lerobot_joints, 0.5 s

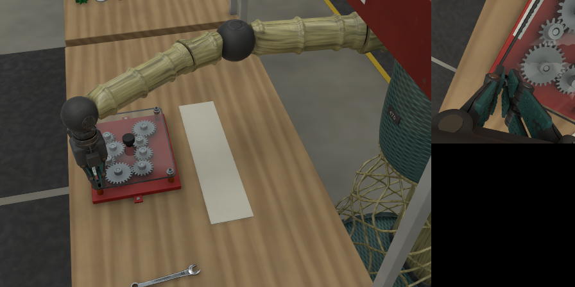R joints 92 8 84 38 96 89 107, 1021 -48 79, -1 0 -100, -97 -23 1, 8. Torso joints 620. Base. Camera 904 879 1090, -16 -69 -71, -98 22 0
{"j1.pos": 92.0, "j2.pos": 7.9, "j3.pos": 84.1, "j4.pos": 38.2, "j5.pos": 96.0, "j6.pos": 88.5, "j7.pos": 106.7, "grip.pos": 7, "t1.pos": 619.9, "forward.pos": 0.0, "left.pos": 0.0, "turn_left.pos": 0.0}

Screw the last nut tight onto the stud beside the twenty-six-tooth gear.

{"j1.pos": 92.3, "j2.pos": 7.9, "j3.pos": 83.1, "j4.pos": 37.9, "j5.pos": 97.2, "j6.pos": 88.1, "j7.pos": 159.5, "grip.pos": 5, "t1.pos": 618.8, "forward.pos": 0.0, "left.pos": 0.0, "turn_left.pos": 0.0}
